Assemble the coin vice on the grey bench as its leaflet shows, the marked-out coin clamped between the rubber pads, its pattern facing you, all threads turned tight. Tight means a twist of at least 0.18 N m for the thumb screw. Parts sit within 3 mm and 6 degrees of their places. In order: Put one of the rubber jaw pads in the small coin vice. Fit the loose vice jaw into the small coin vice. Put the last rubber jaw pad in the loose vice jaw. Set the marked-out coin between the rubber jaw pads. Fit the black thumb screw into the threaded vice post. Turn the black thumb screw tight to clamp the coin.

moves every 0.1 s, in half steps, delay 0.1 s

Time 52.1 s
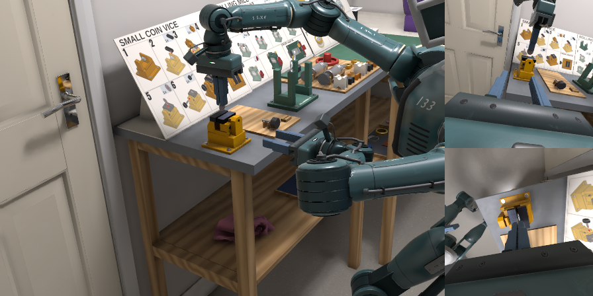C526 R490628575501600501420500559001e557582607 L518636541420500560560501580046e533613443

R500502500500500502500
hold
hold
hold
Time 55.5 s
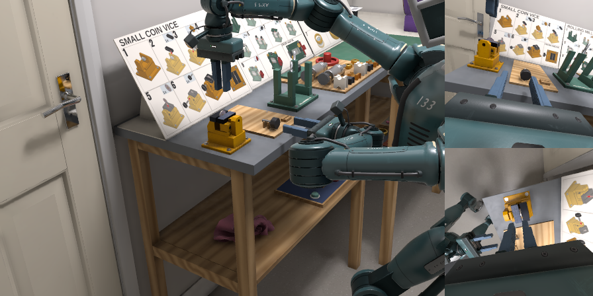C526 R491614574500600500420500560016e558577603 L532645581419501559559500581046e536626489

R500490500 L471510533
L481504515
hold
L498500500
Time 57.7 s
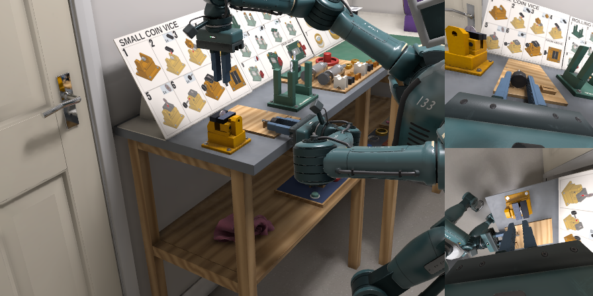C526 R491611574501600500420500560016e558576602 L523648591420501560560500580031e537627492

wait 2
L500498500
L500494500
L501486496
L502476490
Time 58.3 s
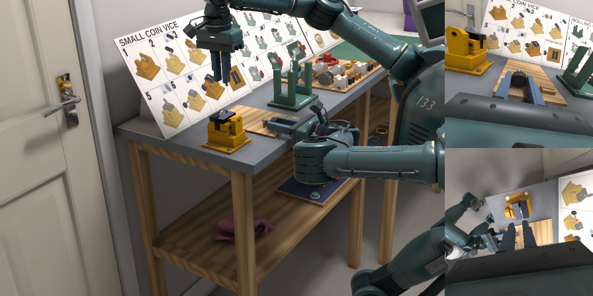C526 R491611574501600500420500560016e558576602 L523648591420501560560500580030e537627492

L502466480512500492500
L501460465533500476500
L493462452557500458500
L481470441579500442500e490556427
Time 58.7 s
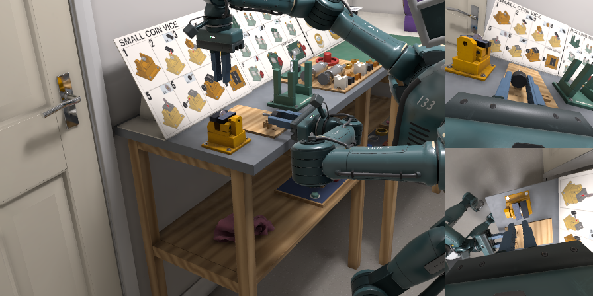C526 R491611574501600500420500560016e558576602 L523640585420501560558479579030e534629484

L469480437590500434500
L460488435593498432500
L456494434593498432500
L455496436593500432500
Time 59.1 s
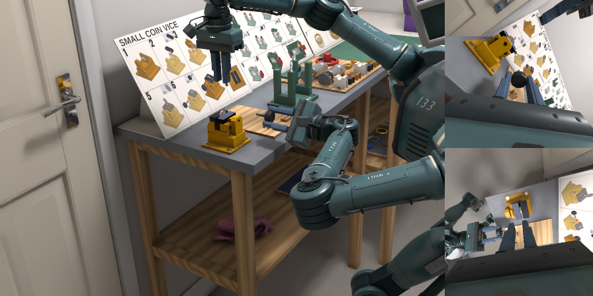C526 R491611574501600500420500560016e558576602 L516636572420501560529414541030e536647466

L461498448593500432500
L472498464593498432500e548578475
L484500479593498432500e553576500
L494500491593498432500e561578520
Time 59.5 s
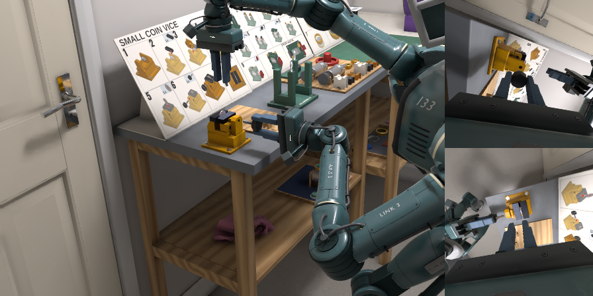C526 R491611574501600500420500560016e558576602 L509636562420501560480406474030e547665459

L498500498593500432500
L502498500595500433500
L502500500595498431500
L500500500593498430500
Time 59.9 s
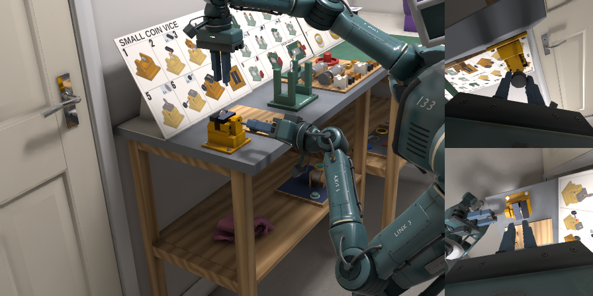C526 R491611574501600500420500560016e558576602 L509636561420501560444465425030e564681469

L500500500593500432500e584540561
L500502500593500432500e557524540
L500500500593500432500e523508517
L500500500593500432500e505502505
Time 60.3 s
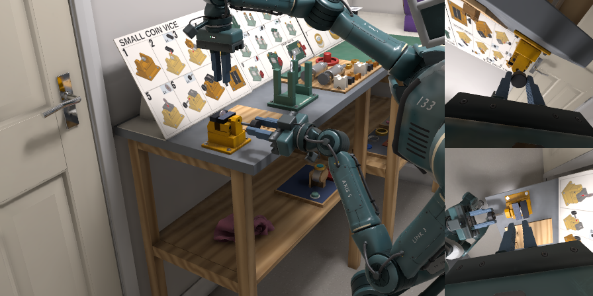C526 R491611574501600500420500560016e558576602 L508636561420501560448549430030e576686478

L500500500593498432500e502500500
L500500500593498432500e502500500
L502500502588500438500e496498497
L500500502576500445500e493498495
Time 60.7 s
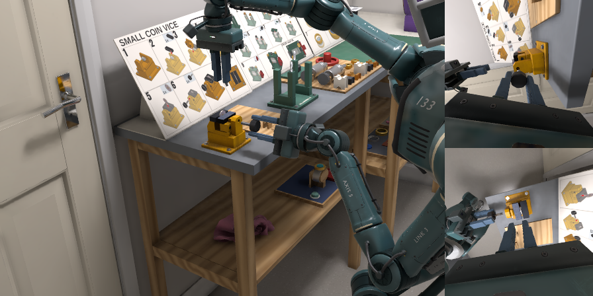C526 R491611574501600500420500560016e558576602 L508636561420501559489598483030e576686478

L500500500554500462500e500500500
L500500500526500483500
hold
hold
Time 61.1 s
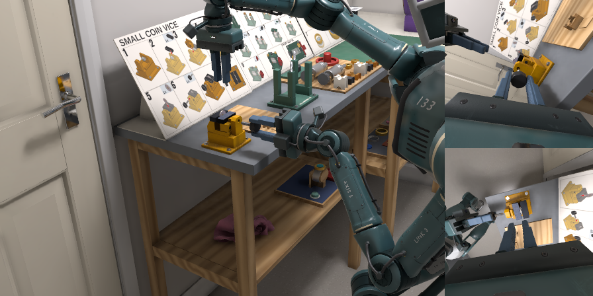C526 R491612574501600500420500560016e558576602 L508636561420500559511598515030e577686478

hold
hold
L500500500500500498500
hold
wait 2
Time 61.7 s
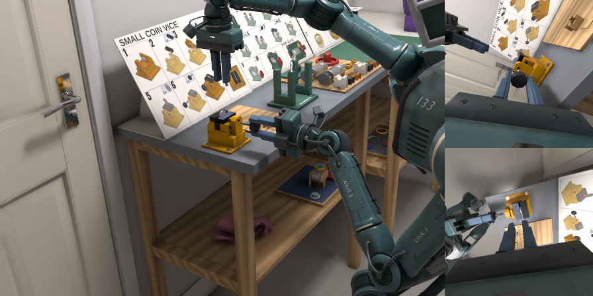C526 R491611574501600500420500560016e558576602 L508636561420501559512598515030e577686479

L497498504500502502500
L497496507
L495498507
L493498507
L491500506
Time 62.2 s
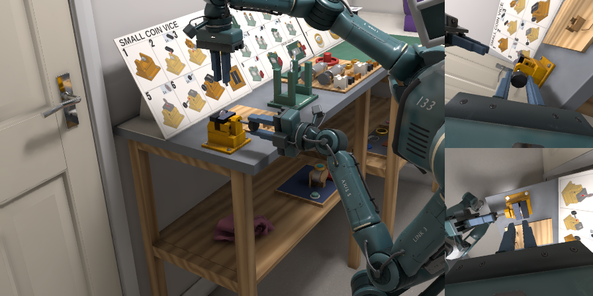C526 R491611574501600500420500560016e558576602 L507635562420500560511598514030e575686479

L491500506
L493500507
L493500507
L493500507
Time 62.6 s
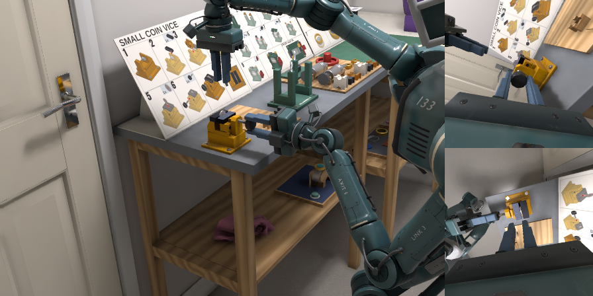C526 R491611574501600500420500560016e558576602 L506635564420500560511598515030e575685480

L493500507497502504500
L495500505469502524500
L499498504433500550500e430470450
L499498504414500565500
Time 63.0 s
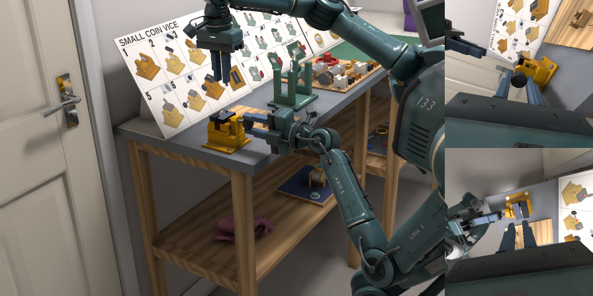C526 R491611574501600500420500560016e558576602 L504635565420500560499600499030e567682476

L499498504411500568500e415446443
L497498504411500568500
L497498504411500568500e427430455
L499498504411500568500
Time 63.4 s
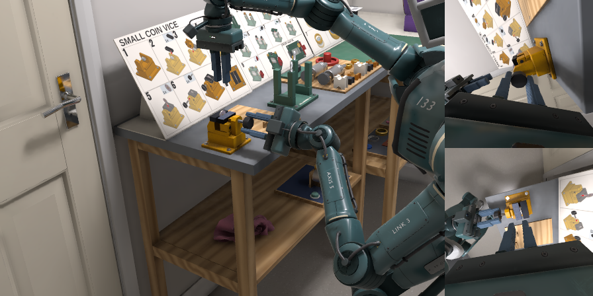C526 R491611574501600500420500560016e558576602 L504635565420501560456567440030e550669464

L499500504411500568500e439420468
L497500504411502568500
L497500504411502568500e451414480
L497500504411500568500
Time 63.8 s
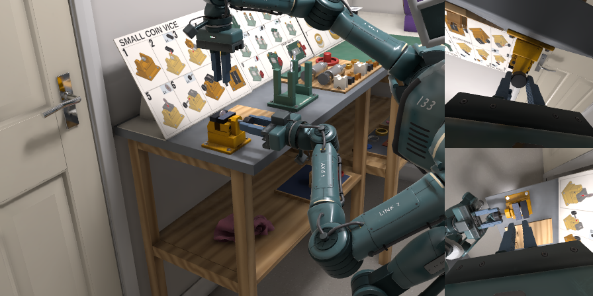C526 R491611574501600500420500560016e558576602 L504635565420501560440491420030e538652459

L497498504411500568500e463408491
L497498504411502568500
L497498504411500568500e475402503
L497498504411500568500
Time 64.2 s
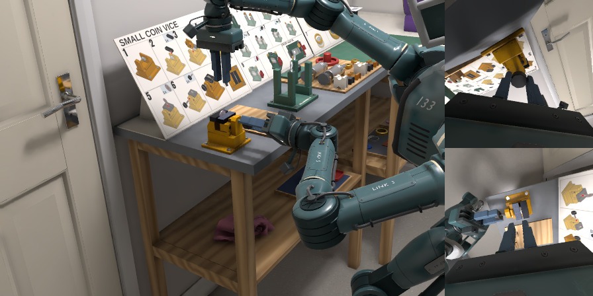C526 R491611574501600500420500560016e558576602 L504635565420501560463421452030e532632458

L497498504411500568500e488402518
L497498504411500568500
L497498504411502568500e501402525
L497498504411502568500
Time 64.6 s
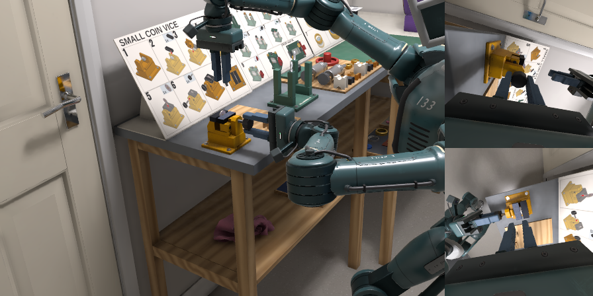C526 R491611574501600500420500560016e558576602 L504636565420501560509401514030e530611462

L499498504413502569500e516406542
L499498504413502569500
L499498504411502570500
L499498506411502570500e540414559
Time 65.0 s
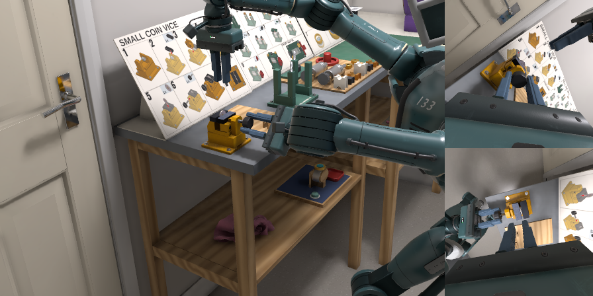C526 R491612574501600500420500560016e558576602 L504636565420501560549445567030e535592471

L499496506413502569500
L499496506413504569500e529454538
L499496506411504570500e510486512
L499496506411504570500e503496505
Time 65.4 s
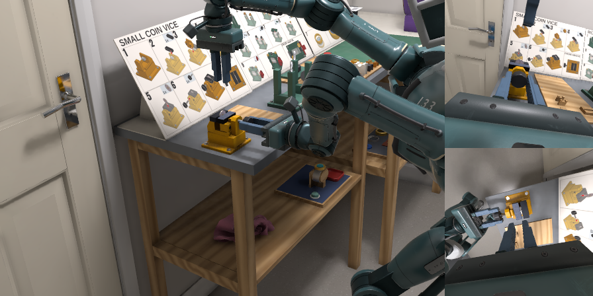C526 R491611574501600500420500560016e558576602 L504636564419501559558524578030e541581480

L499496506411504568500e500500500
L499498506411504568500e498502498
L499498506411504568500e502498502
L501498506411502568500e500500500
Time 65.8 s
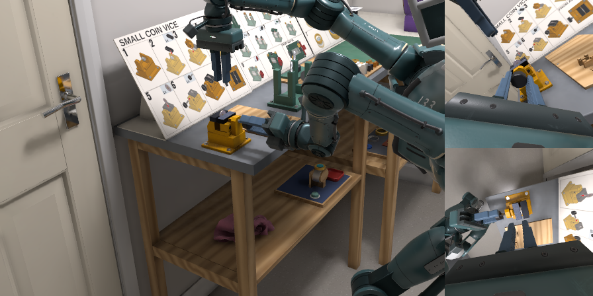C526 R491611574501600500420500560016e558576602 L504636564420500560529588539030e542581480

L501498506414502565500e503496505
L501498506445502544500e505494505
L501498506478502518500
hold
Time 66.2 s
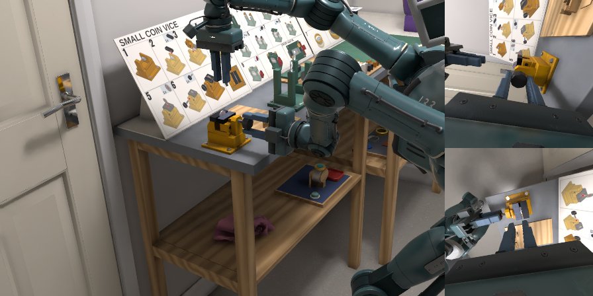C526 R491612574501600500420500560016e558577602 L504635564420500559493599491030e542580481

hold
L500500500500500500500
hold
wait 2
L501500504538502473510
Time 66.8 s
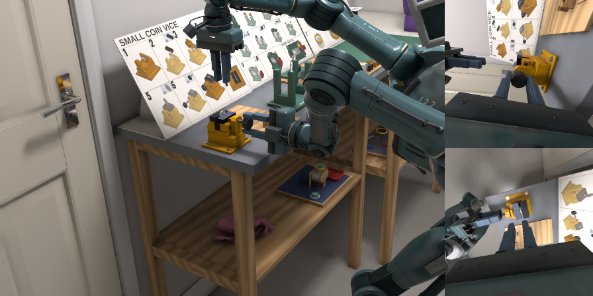C526 R491611574501600500420500560016e558576602 L504635564420500559493599490030e542580481

L501498506574504445500
L499498504588502434500
L498500500591500432500
L500500500591500432500
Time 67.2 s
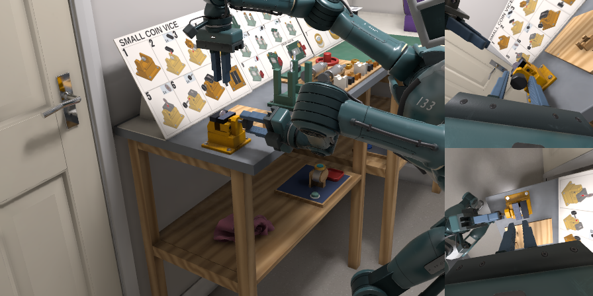C526 R491611574501600500420500560016e558576602 L504635565420500560536580547040e533596469

L498500500588500434500
L500500498588500434500e487592463
L500500498590500434500
L500500500590502434500
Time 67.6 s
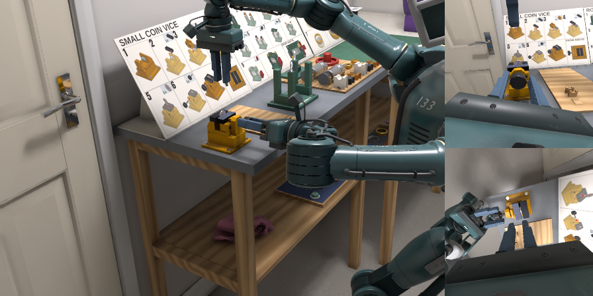C526 R491611574501600500420500560016e558576602 L504635565420500560560509579040e530617461

L498500500590502434500e508594481
L500500500589500432500
L500500500589500432500
L500500500590500434500
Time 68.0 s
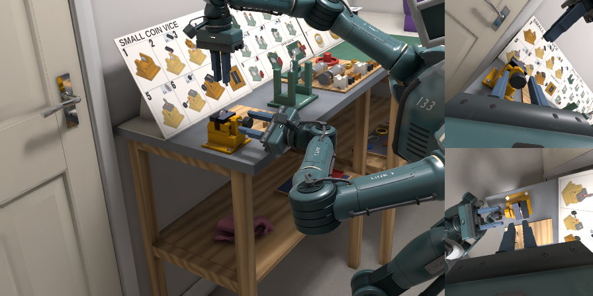C526 R491611574501600500420500560016e558576602 L504635565420501560544432558040e533638458

L500500498590500434500
L502500500588502434500e537584509
L500500500588502434500
L500500500590500434500
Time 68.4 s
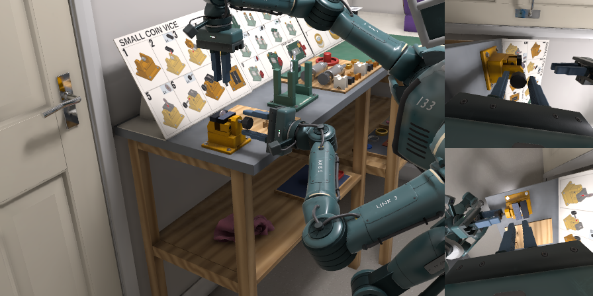C526 R491611574501600500420500560016e558576602 L504635565421500561498400498040e541657460

L500502500588500434500
L502500500588500434500e560572536
L500500500588500434500
L500500500590500434500
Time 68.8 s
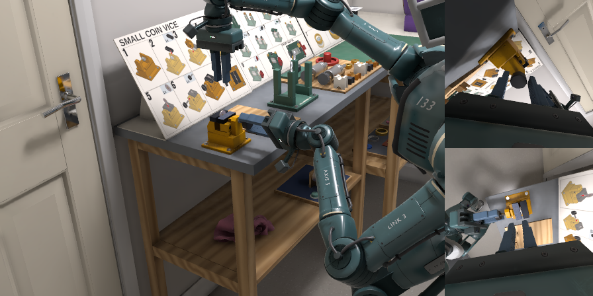C526 R491611574501600500420500560016e558576602 L504635565420500561454435440040e555674468

L500500500590500434500
L502500500588500434500
L500500500588500434500e567530552
L500500500590500434500e539514530
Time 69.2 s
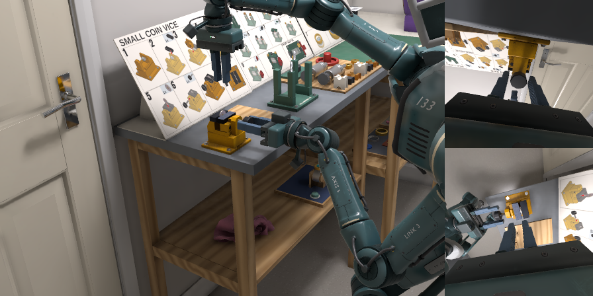C526 R491611574501600500420500560016e558576602 L504635565420500560440513421040e572684480

L500500500590500434500e511504508
L500500500591500432500e502500502
L500500500589502432500e498500500
L502500500590502434500e502500500
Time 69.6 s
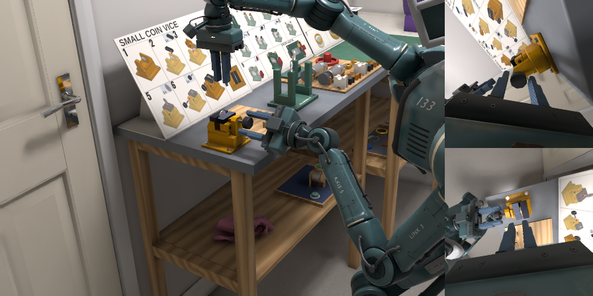C526 R491611574501600500420500560016e558576602 L504635565420500560466583455040e573684481

L500500500583500439500e496500497
L500500502552500461500e494498497
L500500500519500485500
hold
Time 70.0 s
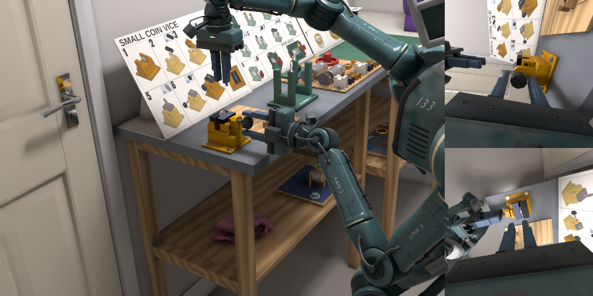C526 R491611574501600500420500560016e558576602 L504635565420500560494600493040e573684481

L500500500500500500500
L500500500500500500480
hold
hold
hold
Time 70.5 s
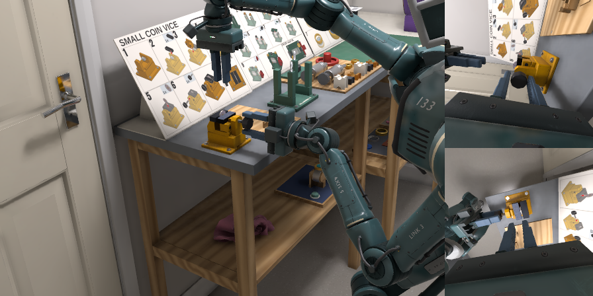C526 R491611574501600500420500560016e558576602 L504635565420500560495600493031e573684481

L500500500493500505500
L500500502464500528500
L500500502433500550500e433470448
L500500502417500561500
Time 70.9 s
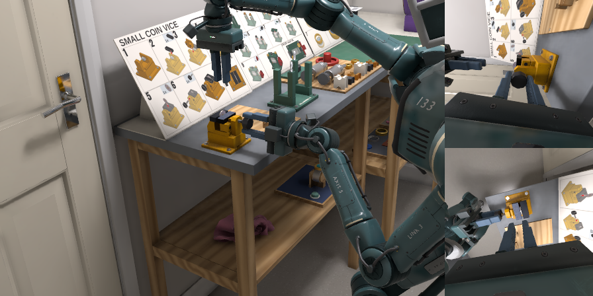C526 R491611574501600500420500560016e558576602 L504635565420500560481595475030e566681475

L500500502414500565500
L500500502414500565500e424440451
L500500502414500565500
L500500502414500565500e434426463
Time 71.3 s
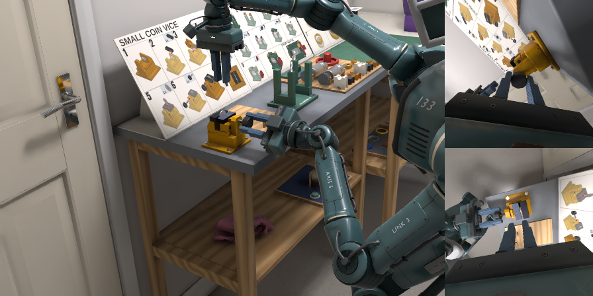C526 R491612574501600500420500560016e558576602 L504635565420500560446544428030e550669465

L500500502416500565500
L500500502416500565500
L500500502416500565500e453416479
L500498502416500563500
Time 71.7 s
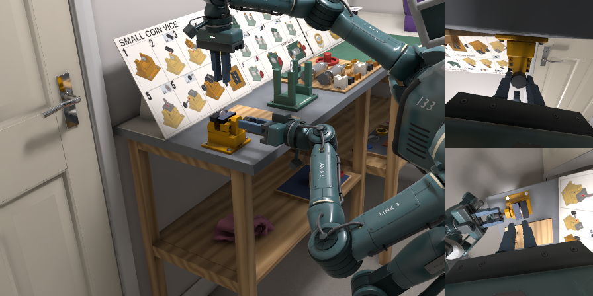C526 R491611574501600500420500560016e558576602 L504635565420500560443466425030e538652459

L500498502416500565500
L500498502416500565500e472414499
L500498502416500565500
L500498502416500565500e482408509
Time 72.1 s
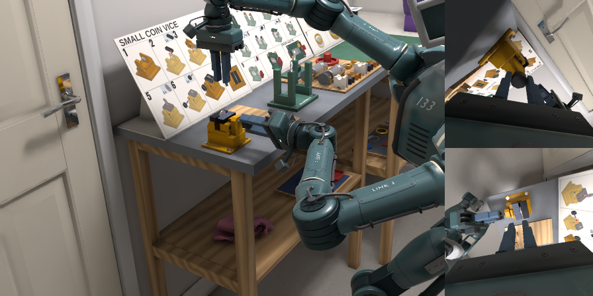C526 R491611574501600500420500560016e558576602 L504636565420501560475409468030e532633458

L500498502416500565500
Re502500500 L500498502416500565500e494408519
L500498502416500565500
L500498502416502565500e506410530
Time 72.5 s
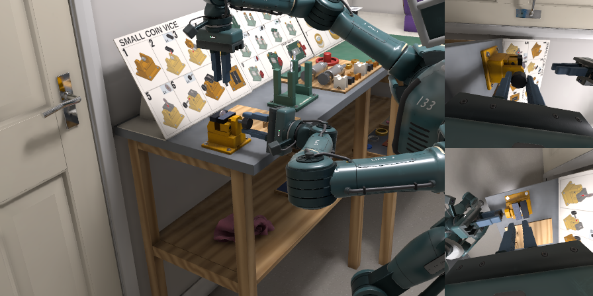C526 R491612574501600500420500560016e558576602 L504636565420501560522407531030e530613462

L502498502416502565500
L502498502418502567500e520410543
L501498504418502567500
L501498504416502565500
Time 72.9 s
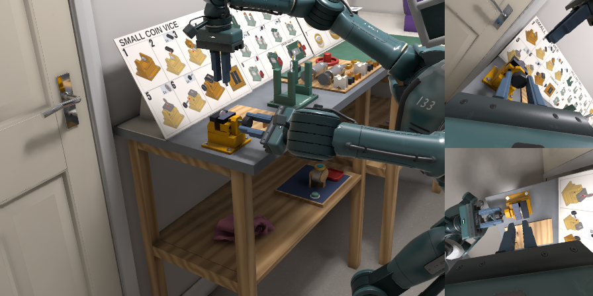C526 R491612574501600500420500560016e558576602 L503636565420501560555463575030e535593471

L501498504416502565500e542422557
L501498504416502565500e539438548
L501498504416502565500e518474522
L501498504416504565500e505492505
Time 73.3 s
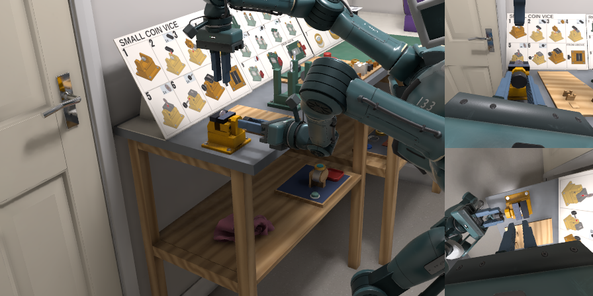C526 R491611574501600500420500560016e558576602 L503636565420501559554541573030e542581480

L501498504416502565500e500500500
L501498504416502565500e495506493
L501498504416502563500e497502495
L501498504416502565500e498500500
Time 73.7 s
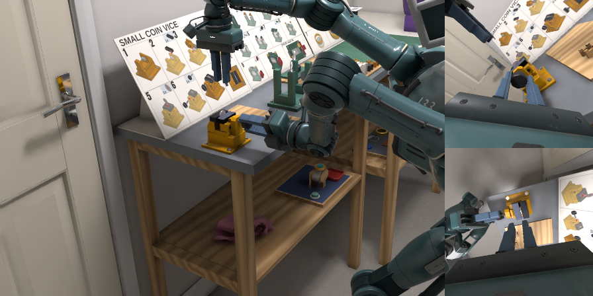C526 R491611574501600500420500560016e558576602 L503636565420500560521594527030e542581480

L501498504421502562500e510488512
L501498504452502538500
L501498504483502513500
hold
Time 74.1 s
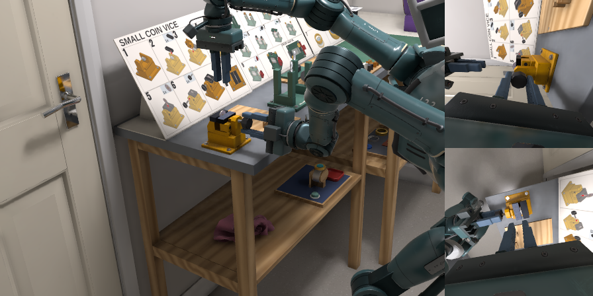C526 R491612574501600500420500560016e558576602 L503635565420501560487597482030e544579483

L501498504502502500500
L503498505509502496510
L503498505540502471500
L502502502574502445500
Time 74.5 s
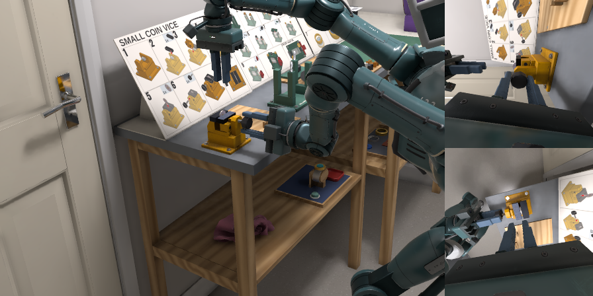C526 R491611574501600500420500560016e558576602 L504635566420500560490599487040e542581480

L498502500589502432500
L498500500591500430500
L500500500591500432500
L500500498591500432500
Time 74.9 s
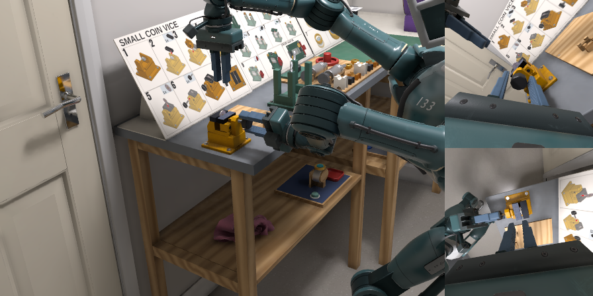C526 R491611574501600500420500560016e558576602 L503635566420501560537579548040e532600468

L500500498591502432500
L500500500591502432500
L500500500591500432500e500598478
L500500500591500432500
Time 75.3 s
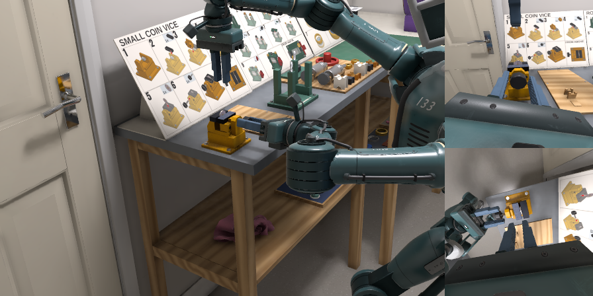C526 R491611574501600500420500560016e558576602 L503635566421501561561506579040e530622460

L500500500591500432500
L500500500591500432500e520594494
L500500500591500432500
L500500500590500434500
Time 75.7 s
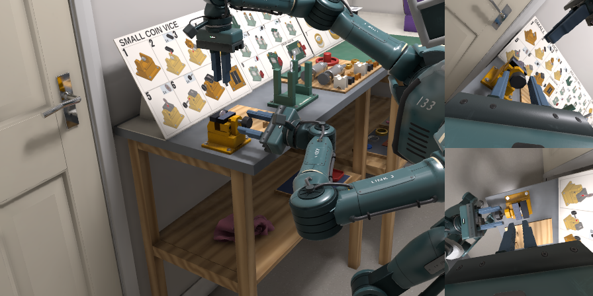C526 R491612574501600500420500560016e558576602 L503635566420501560542429556040e535642458

L500502500591500432500
L500500500591500432500e544586517
L500500500591500432500
L502500500591500432500
